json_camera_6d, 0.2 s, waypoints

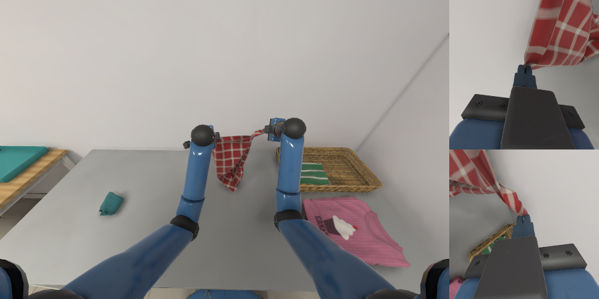R 207 -91 724, -11 -10 99, 10 -99 -9, 2. L -61 -52 718, 5 -3 100, 16 99 2, 3. Base. Head 0 42. Camera 1600, 0 -74 -67
{"right": {"position": [0.207, -0.091, 0.724], "rotation": [-0.989, -0.089, -0.114, 0.099, -0.991, -0.087], "gripper": 0.002}, "left": {"position": [-0.061, -0.052, 0.718], "rotation": [0.986, -0.161, -0.050, 0.162, 0.986, 0.023], "gripper": 0.003}, "base": [0.000, 0.000, 0.000], "head": [0.000, 0.734]}

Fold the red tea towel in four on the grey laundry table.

{"right": {"position": [0.187, -0.141, 0.706], "rotation": [-0.996, -0.055, -0.063, 0.066, -0.980, -0.187], "gripper": 0.003}, "left": {"position": [-0.091, -0.109, 0.706], "rotation": [0.996, -0.085, -0.037, 0.090, 0.985, 0.145], "gripper": 0.000}, "base": [0.000, 0.000, 0.000], "head": [0.000, 0.736]}
